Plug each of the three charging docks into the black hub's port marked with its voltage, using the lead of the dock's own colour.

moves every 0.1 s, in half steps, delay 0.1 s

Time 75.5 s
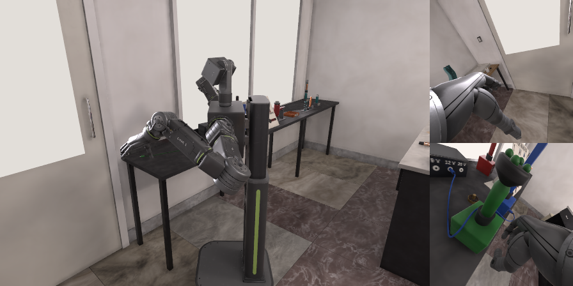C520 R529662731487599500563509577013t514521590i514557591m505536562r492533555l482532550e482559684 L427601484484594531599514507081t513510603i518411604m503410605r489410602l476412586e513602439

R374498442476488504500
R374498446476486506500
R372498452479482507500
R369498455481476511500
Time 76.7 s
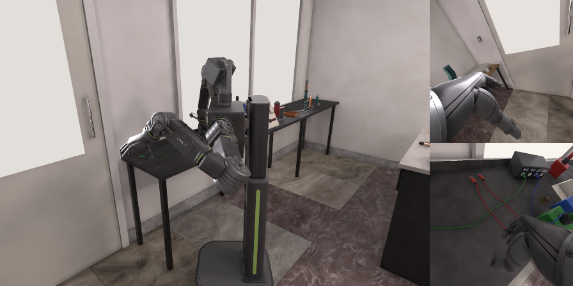C520 R467661714474589463519542589013t514521590i514557591m505536562r492533555l482532550e500548682 L426601483484594531599514507081t513510603i518411604m503410605r489410602l476412586e513602439

R410500518490464533500
R406500515491462530500
R399502509493462529500
R391504506495462528500
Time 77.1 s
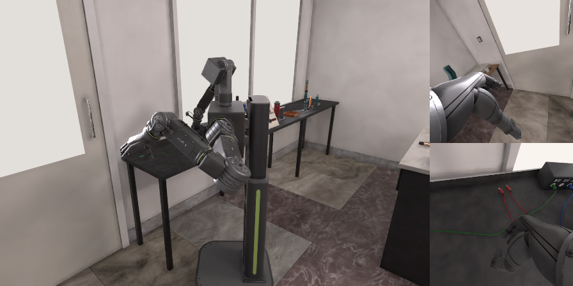C520 R451660716468581452492549587013t514521590i514557591m505536562r492533555l482532550e514563691 L427601484484594531599514507081t513510603i518411604m503410605r489410602l476412586e513602439

R384506499499460527500
R376508491502460525500
R371512480509462525500
R370514472515464524500
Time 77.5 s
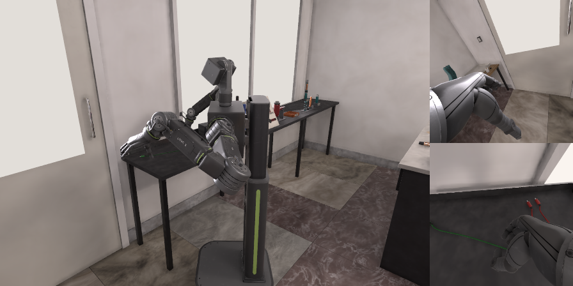C520 R432662716469576443465547581013t514521590i514557591m505536562r492533555l482532550e512581696 L427601484484594531599514507081t513510603i518411604m503410605r489410602l476412586e513602439

R370514463521466523500
R373516455528468523500
R375520450532472523500
R376522447532476523500
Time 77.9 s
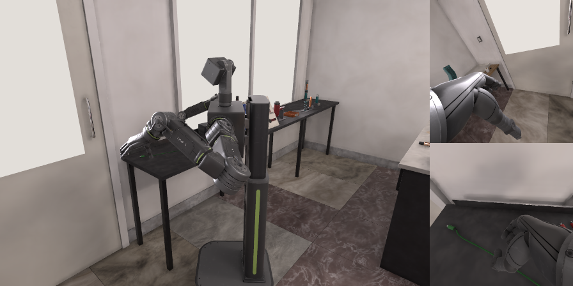C520 R410665709471579446444532576013t514521590i514557591m505536562r492533555l482532550e504601696 L426601484484594531599514507081t513510603i518411604m503410605r489410602l476412586e513602439

R380528446532478523500
R384532446530478524500
R397540449527482521500
R413542457521486517500
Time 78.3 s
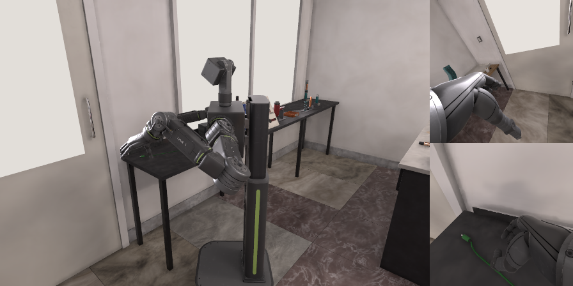C520 R390670701468584455431511571013t514521590i514557591m505536562r492533555l482532550e492617691 L426601484484594531599514507081t513510603i518411604m503410605r489410602l476412586e513602439

R441538469515490513500
R463530481
hold
R494508496
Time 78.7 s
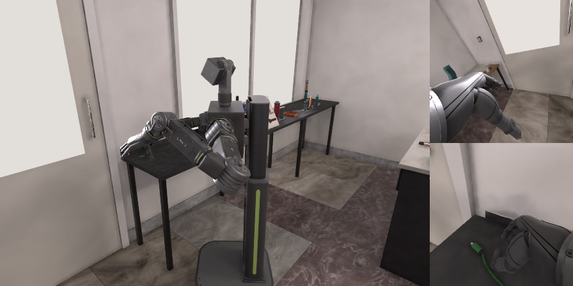C520 R380676696465585460426501567013t514521590i514557591m505536562r492533555l482532550e485623686 L426601484484594531599514507081t513510603i518411604m503410605r489410602l476412586e513602439

hold
hold
hold
hold
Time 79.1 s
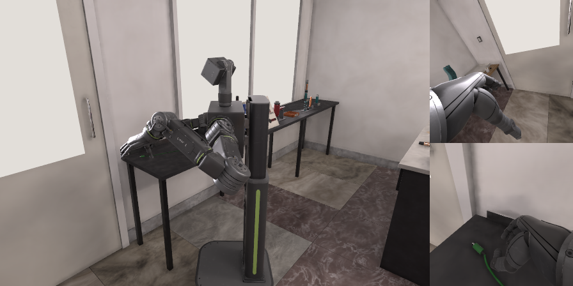C520 R379677696464585460426501567013t514521590i514557591m505536562r492533555l482532550e485624686 L426601484484594531599514507081t513510603i518411604m503410605r489410602l476412586e513602439

hold
R504498500
hold
hold
R503498501
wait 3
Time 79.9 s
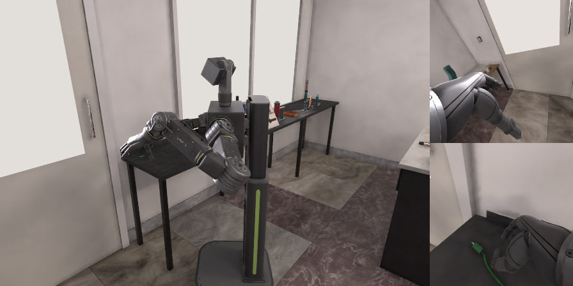C520 R379677696464585460426501567013t514521590i514557591m505536562r492533555l482532550e485623686 L426601484484594531599514507081t513510603i518411604m503410605r489410602l476412586e513602439

R498502495
R493506488
R483516477
R476524469503498501500
R469530464
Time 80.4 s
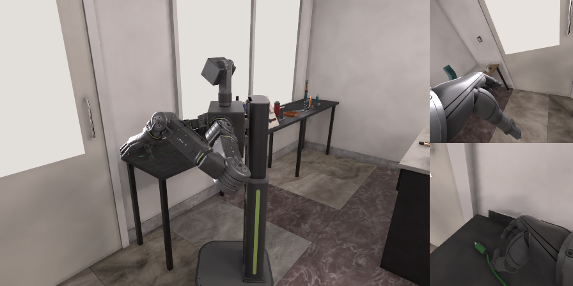C520 R377679693464585460426500567013t514521590i514557591m505536562r492533555l482532550e483626684 L427601484484594531599514507081t513510603i518411604m503410605r489410602l476412586e513602439

R469532464
R473532468
R482532475
R491530484
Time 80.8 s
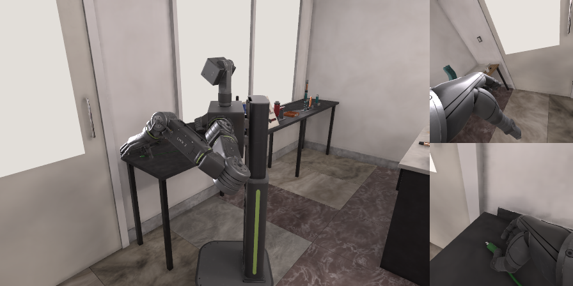C520 R372685688465585461425500567013t514521590i514557591m505536562r492533555l482532550e478629679 L426601483484594531599514507081t513510603i518411604m503410605r489410602l476412586e513602439

R497526493
R499520498
R500514500
hold
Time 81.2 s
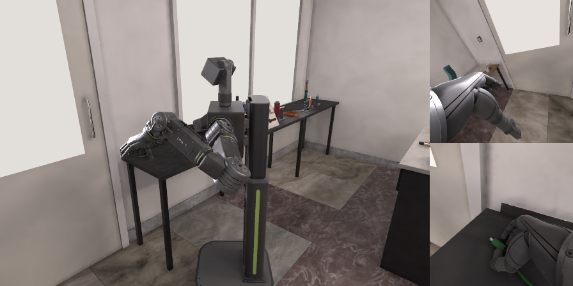C520 R371689687464585461425500567013t514521590i514557591m505536562r492533555l482532550e476631677 L426601484484594531599514507081t513510603i518411604m503410605r489410602l476412586e513602439

R503502501
hold
Rt500503500i500498500
Rt500502499
Rt501509497i501492497m500500498r500501499l500501499
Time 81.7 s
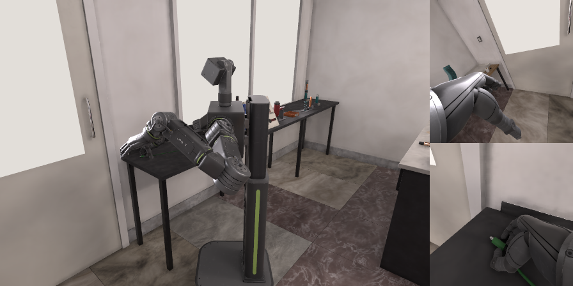C520 R371689687464585461425500567011t514523590i514556591m505536562r492533555l482532550e476631677 L426601484484594531599514507081t513510603i518411604m503410605r489410602l476412586e513602439

Rt500502500i500499500m500500501r499500500l500501500
Rt501506498i501493497m500500499r500500499l500500499
Rt500497502i500502502m500500501r500500501l500500501
Rt500499500i500498500
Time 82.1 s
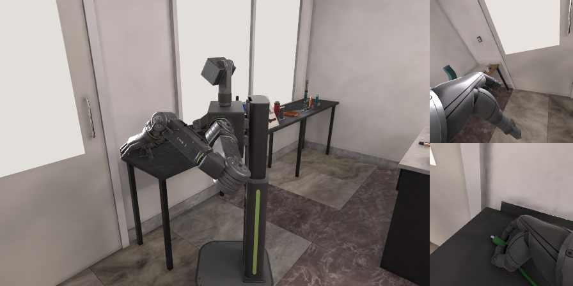C520 R371689687464585461426500567004t515527589i515551590m506536561r492534555l482533549e476631677 L426601483484594531599514507081t513510603i518411604m503410605r489410602l476412586e513602439

Rt500503499i500496499m500500498r500501498l500500498
Rt501509496i502490496r500500497
Rt502515493i503486493m500500497l501500498
Rt502515493i503486492m500500497r500500498l501501498
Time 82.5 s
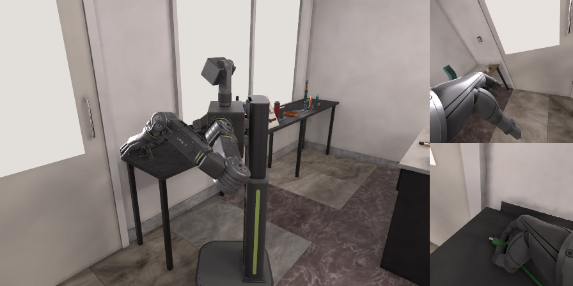C520 R371689687464585461426500567002t514528589i516549590m506536559r492534553l482533548e476631677 L426601484484594531599514507081t513510603i518411604m503410605r489410602l476412586e513602439

Rt502516491i503485490r500500498
Rt503517491m500500497r500500498l500500498
Rt503519489i504482488r500500498l500500498
Rm500500497r500500498
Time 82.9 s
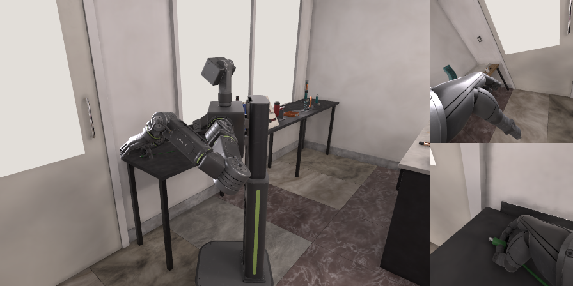C520 R372689687464585461426500567001t514529589i516549591m506536556r492534550l482534546e476631677 L427601483484594531599514507081t513510603i518411604m503410605r489410602l476412586e513602439

Rr500500498l500500498
hold
Rm500501499r499501498l500501499
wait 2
R504492500
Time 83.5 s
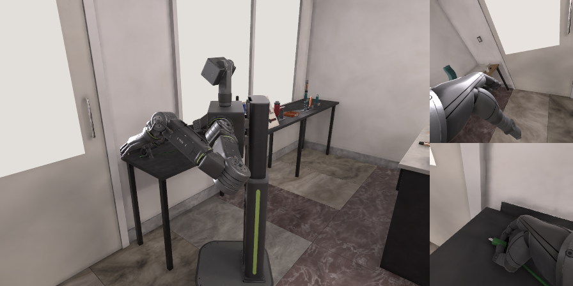C520 R372689687464585461426500567001t514529590i515549591m506537553r491535548l482535543e476631677 L427601483484594531599514507081t513510603i518411604m503410605r489410602l476412586e513602439

R507482501497500499500
R520466506494502496500
R537452510487504495500
R565440517479508492500e559454555
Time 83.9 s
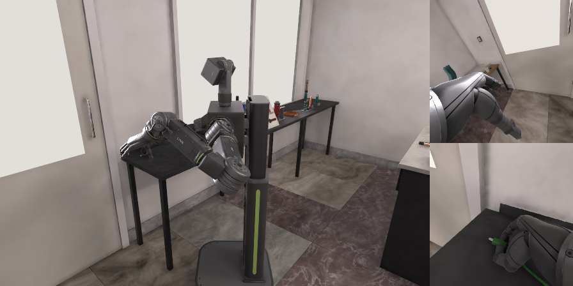C520 R374685688465584459426503568001t514529590i515549591m506537553r491535548l482535543e479629680 L426601483484594531599514507081t513510603i518411604m503410605r489410602l476412586e513602439

R587434525472512491500
R608436531466514487500
R617442533463518486500
R626450534463520486500
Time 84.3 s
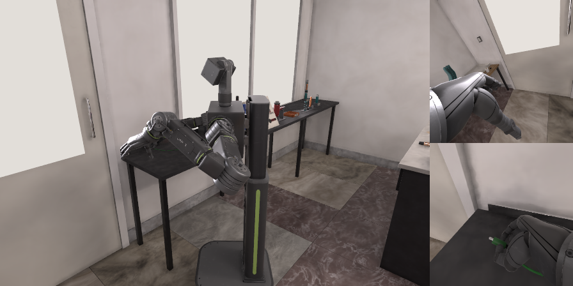C520 R390674692466578448433519572001t514529590i515549591m506537553r491535548l482535543e494618691 L427601484484594531599514507081t513510603i518411604m503410605r489410602l476412586e513602439

R630460532466524487500
R633472533470530487500
R636482530475532489500
R637492529478536490500
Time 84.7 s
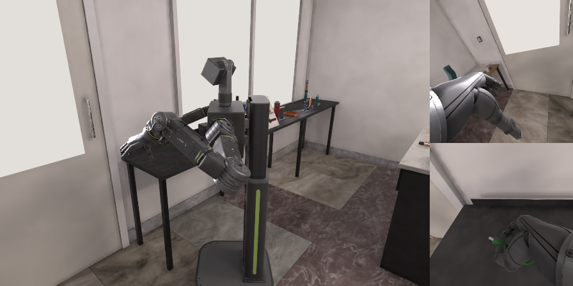C520 R411669698462571441447536577001t514529590i515548591m506537553r491535548l482535543e507595697 L427601484484594531599514507081t513510603i518411604m503410605r489410602l476412586e513602439

R639500528483538490500
R642504529490542491500
R643504527494544492500
R642504520497544493500
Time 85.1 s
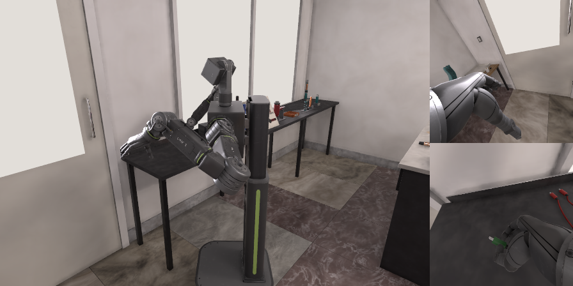C520 R434670703452568445467544584001t514529590i515548591m506537553r491535548l482535543e508572695 L427601484484594531599514507081t513510603i518411604m503410605r489410602l476412586e513602439

R643500516501544493500
R644498513506544493500
R643496511508546492500
R642496510509546492500
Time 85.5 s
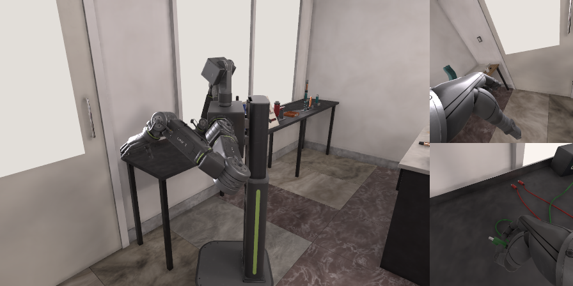C520 R457670705442571460491543590001t514529590i515548591m506537553r491535548l482535543e503559689 L426601484484594531599514507081t513510603i518411604m503410605r489410602l476412586e513602439

R641494508511546491500
R641494508513546490500
R641494508513544490500
R639496509512544488500e491500500
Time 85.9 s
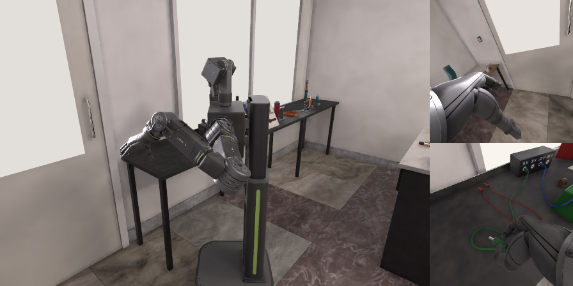C520 R480669707438576480517537591001t514529590i515548591m506537553r491535548l482535543e501556687 L427601484484594531599514507081t513510603i518411604m503410605r489410602l476412586e513602439

R639496513511544486500
R639498517511542484500
R639502522511540484500
R636506530509536485500
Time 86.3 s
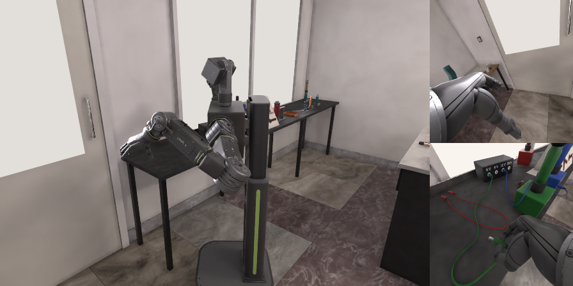C520 R503669710442581500541530586001t514529590i515548591m506537553r491535548l482535543e501557688 L427601484484594531599514507081t513510603i518411604m503410605r489410602l476412586e513602439

R632510538508534488500
R628514548506528489500
R626518558506524489500
R619524568506518489500
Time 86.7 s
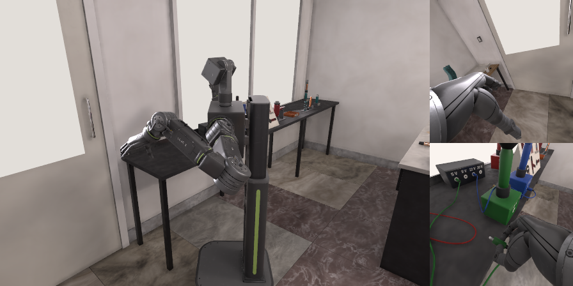C520 R524671718448584512557524579001t514529590i515548591m506537553r491535548l482535543e505563692 L427601484484594531599514507081t513510603i518411604m503410605r489410602l476412586e513602439

R613528573504514489500
R599530572502510490500
R585530565503508492500
R564528555503508492500
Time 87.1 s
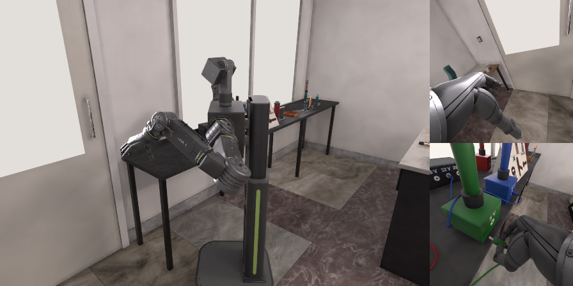C520 R541676730453587516563520575001t514529590i515548591m506537553r491535548l482535543e510573695 L427601484484594531599514507081t513510603i518411604m503410605r489410602l476412586e513602439

R544526544
R526520530
R513514519
Rt504518489i504482486m500501499r500501499l500500499
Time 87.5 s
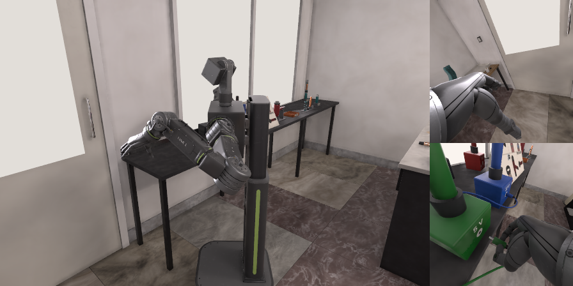C520 R547680736455587518565518574001t514529590i515548591m506537553r491535548l482535543e512579696 L427601484484594531599514507081t513510603i518411604m503410605r489410602l476412586e513602439

R502504504
hold
hold
hold
hold
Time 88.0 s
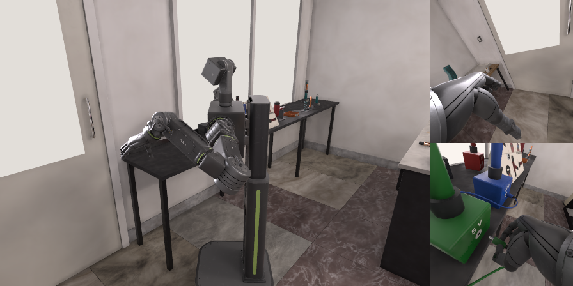C520 R547681737455587518565518574001t515529590i516548591m506538553r491536547l482535543e512580696 L427601484484594531599514507081t513510603i518411604m503410605r489410602l476412586e513602439

hold
hold
R499500498
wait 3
R498498501499500498500
R495498504496500495500
R492498506494498492500
R488498507492496491500
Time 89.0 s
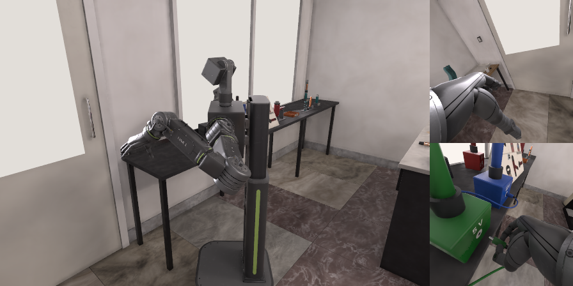C520 R546681737456588517565518574001t515529590i516548591m506538553r491536547l482535543e511579696 L427601484484594531599514507081t513510603i518411604m503410605r489410602l476412586e513602439

R488498507492496491500
R487498510492496491500
R489498509494498492500
R489498509
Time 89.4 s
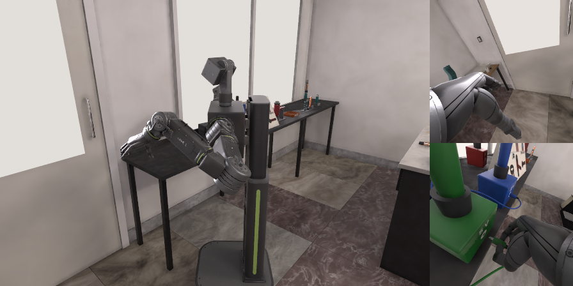C520 R545681738461591512565518574001t515529590i516548591m506538553r491536547l482535543e510577696 L427601484484594531599514507081t513510603i518411604m503410605r489410602l476412586e513602439

R489498509
R491498508499500498500
R491498508
R491500508
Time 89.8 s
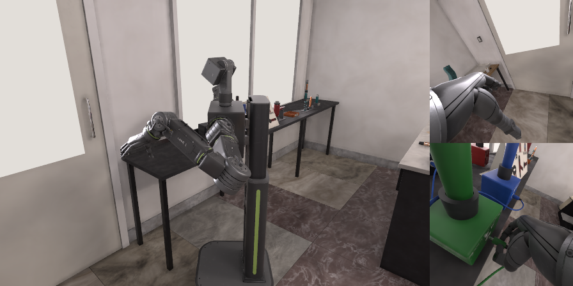C520 R543681740463592511565517574001t515529590i516548591m506538553r491536547l482535543e510576695 L427601484484594531599514507081t513510603i518411604m503410605r489410602l476412586e513602439

R489498509
R487498510
R485498511
R483498512
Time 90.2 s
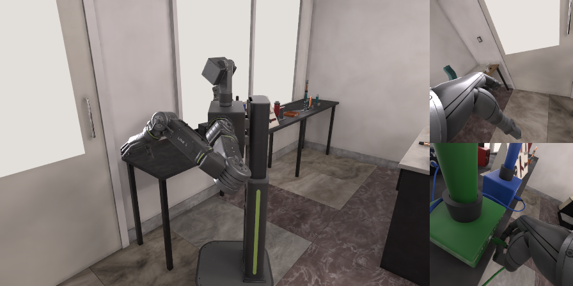C520 R542681741463592511565517574001t514529590i515549591m506538553r491536547l482535543e510576695 L427601484484594531599514507081t513510603i518411604m503410605r489410602l476412586e513602439

R483498512
R483498512
R485498511t504518491r500501500
R498500501500500500500
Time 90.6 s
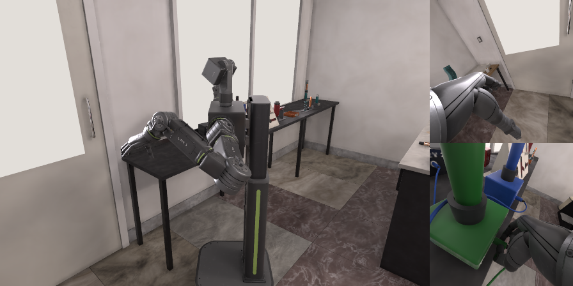C520 R541681742463592511565517574001t514529589i515549591m506538553r491536547l482535543e510575695 L427601483484594531599514507081t513510603i518411604m503410605r489410602l476412586e513602439

R501500497
hold
hold
hold
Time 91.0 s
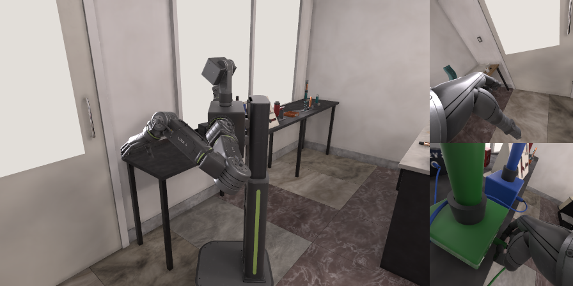C520 R541681742463592511565517574001t514530590i516549592m506538553r491536547l482535543e510575695 L427601484484594531599514507081t513510603i518411604m503410605r489410602l476412586e513602439

hold
R499498498501498502500t503514492i503485488
Rt501506497i501493496
Rt500499500i499500500
Ri500501500
Rt500498500i500502500
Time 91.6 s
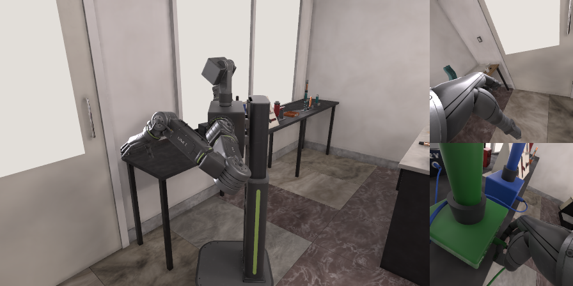C520 R541680742463592511565518574003t514528590i515550592m506538553r491536547l482535543e510575695 L427601484484594531599514507081t513510603i518411604m503410605r489410602l476412586e513602439

Rt500498500i500502500
Rt500495500i500505500m500500501r500500501l500500501
Rt500494501i499507499m500499504r500499503l500499502
Rt500496500m500500505l501498503
Rt500498500i499502500m500500505r500498505l501499504
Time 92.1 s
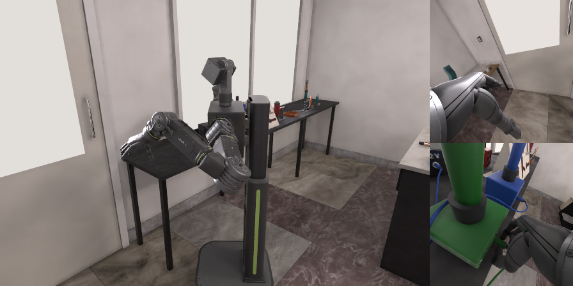C520 R540680742463592511564518574011t514523590i515556591m506538555r492536549l481534544e510575695 L427601484484594531599514507081t513510603i518411604m503410605r489410602l476412586e513602439

Rm500500505r500499502
Rr500500502l500500502
Rm500499503r500500502l500500501
Rm500499502l500500501
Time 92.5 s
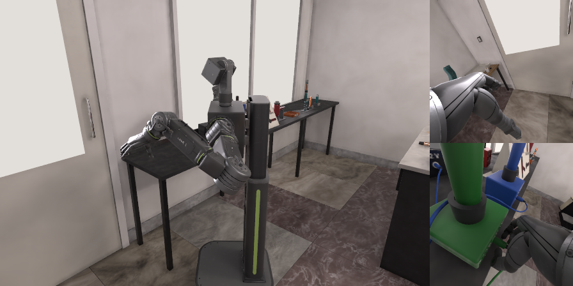C520 R541680742463592511565518574013t514522590i514557592m506537561r492535552l482533547e510575695 L427601484484594531599514507081t513510603i518411604m503410605r489410602l476412586e513602439

Rl500500501
Rr500500502l500500501
Rl500500501
Rl500500501
Rr500499501
Rl501500501
R502500499
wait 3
R503488497
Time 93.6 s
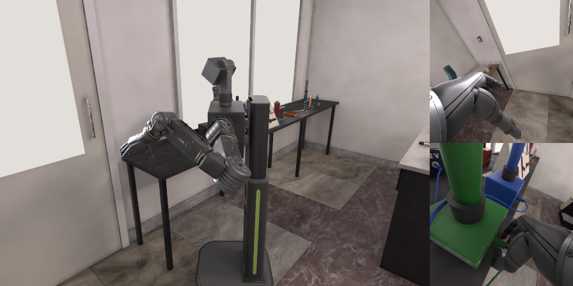C520 R541681742463592511565518574012t514522590i514557592m506537562r492533556l482533550e510576695 L427601484484594531599514507081t513510603i518411604m503410605r489410602l476412586e513602439

R504474494
R501450487497504499500
R493428475494508501500
R471416460486516502500
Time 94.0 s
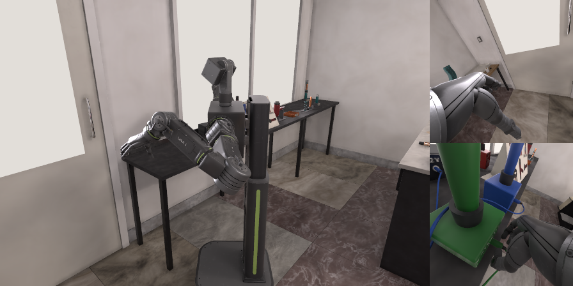C520 R541674740463592510566518573012t514522590i514557592m506537562r492533556l482533550e508569694 L427601484484594531599514507081t513510603i518411604m503410605r489410602l476412586e513602439

R446416447480522504500
R418428442476522506500
R396442447477518508500
R382462469479506512500
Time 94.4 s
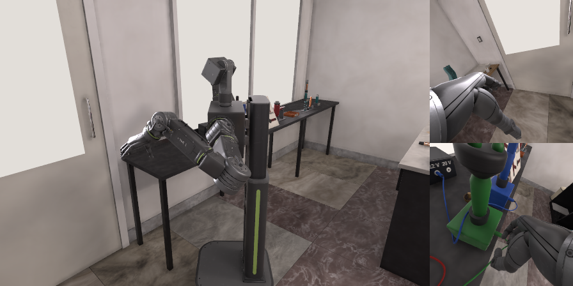C520 R529662731461592505574528562012t514522590i514557592m506537562r492533556l482533550e505552686 L427601484484594531599514507081t513510603i518411604m503410605r489410602l476412586e513602439

R374478492483494516500
R374494523488478518500
R378504545493468518500
R381512561496462517500
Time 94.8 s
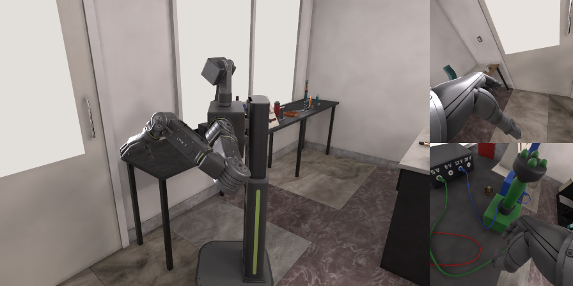C520 R508659733454588494565539565012t514522590i514557592m506537562r492533556l482533550e518548683 L427601483484594531599514507081t513510603i518411604m503410605r489410602l476412586e513602439

R382514569501460513500
R378510571506462504500
R376504570512466497500
R373502565521474488500
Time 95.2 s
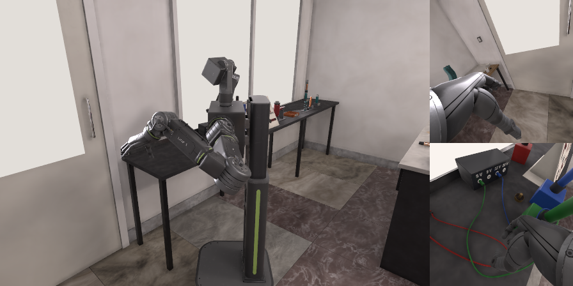C520 R488661744453587485548540578012t514522590i514557592m506537562r492533556l482533550e524559688 L427601484484594531599514507081t513510603i518411604m503410605r489410602l476412586e513602439

R374506560528480483500
R375518553535486485500
R374530551537488490500
R379542549540488497500
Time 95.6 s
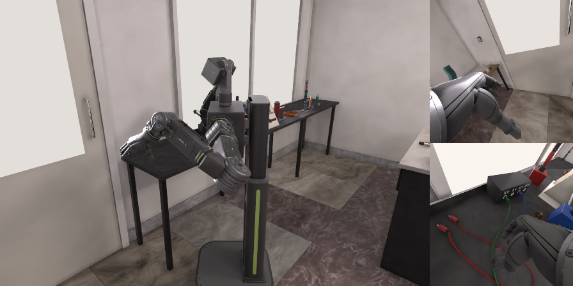C520 R467664754463593495542522588012t514522590i514557592m506537562r492533556l482533550e510567693 L426601484484594531599514507081t513510603i518411604m503410605r489410602l476412586e513602439

R386548548539490505500
R401552544536492508500
R418552536530494509500
R444546527520496506500
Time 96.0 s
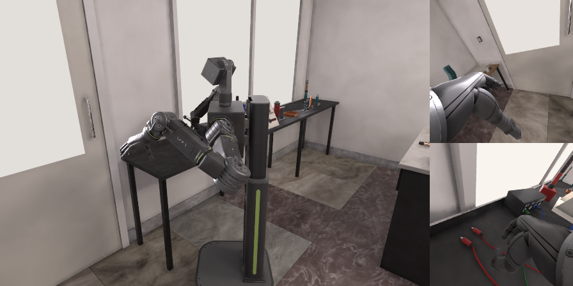C520 R449672762461591511536505593012t514522590i514557592m506537562r492533556l482533550e507589697 L426601484484594531599514507081t513510603i518411604m503410605r489410602l476412586e513602439

R468536516513498505500
R485522506
hold
hold
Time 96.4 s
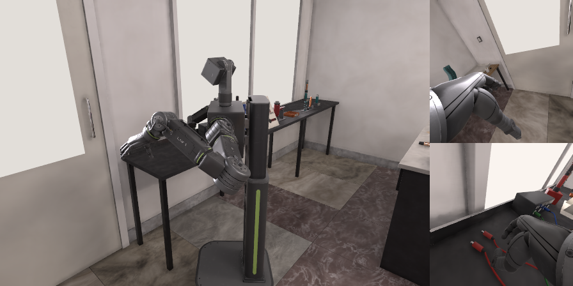C520 R444676764459590515536500593012t514522590i514557592m506537562r492533556l482533550e507600697 L426601484484594531599514507081t513510603i518411604m503410605r489410602l476412586e513602439

R502502499
hold
hold
R494504501
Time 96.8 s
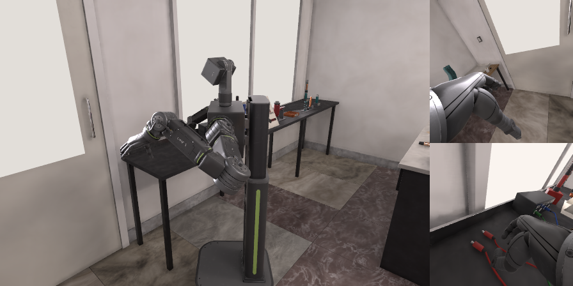C520 R444677764459590516536500593012t514522590i514557592m506537562r492533556l482533550e507601697 L426601484484594531599514507081t513510603i518411604m503410605r489410602l476412586e513602439

R485512505
R467522510
R455532513
R453540512
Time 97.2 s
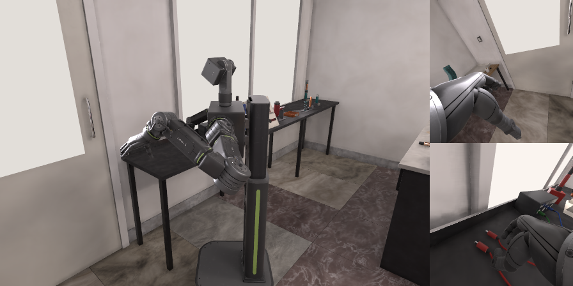C520 R440680766459590515535500593012t514522590i514557592m506537562r492533556l482533550e505610695 L427601484484594531599514507081t513510603i518411604m503410605r489410602l476412586e513602439

R457544510
R469540505
R483536501
R494526501
